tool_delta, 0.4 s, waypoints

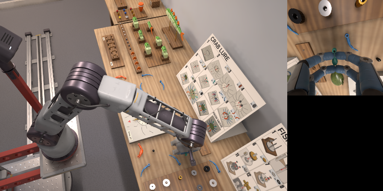R 182 896 352, 4 98 18, -99 7 -15, 1, tips 18 -9 131, 18 8 131, -18 6 130, -18 -6 130. Camera 929, 1 82 58, 100 -1 0

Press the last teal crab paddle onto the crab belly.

R474527489488493421499t500504498i500494497m500497498r500503498
